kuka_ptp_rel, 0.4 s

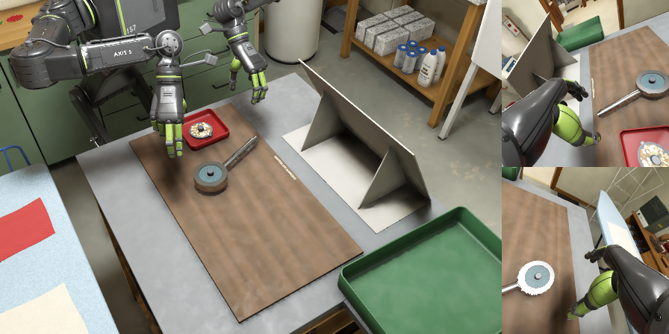R joints 106 40 -99 107 67 -102 109, 512 -222 179, 0 -1 -100, 69 -73 1, 96, tips 15 -12 123, 24 105 124, 6 106 125, -10 41 65, -22 40 58. L joints 88 31 -81 112 55 -81 87, 500 26 169, 4 -23 -97, -100 -3 -3, 70, tips 15 -4 124, 23 -89 125, 6 -90 126, -10 -41 65, -22 -39 59. Torso joints 396. Base. Camera 1243 -719 1001, -47 49 -73, 72 69 0

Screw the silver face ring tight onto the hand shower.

R: PTP_REL {A1 0.22, A2 1.55, A3 0.33, A4 1.56, A5 0.02, A6 0.47, A7 -1.12}
R: SET_ring({ring_x 0.0, ring_y -0.2, ring_z 1.2})
R: SET_little({little_x 0.1, little_y -0.4, little_z 1.1})
L: PTP_REL {A1 1.73, A2 1.69, A3 0.64, A4 3.91, A5 2.18, A6 -3.58, A7 -0.94}
L: GRIP(70.8)
L: SET_little({little_x 0.7, little_y 0.0, little_z 1.0})
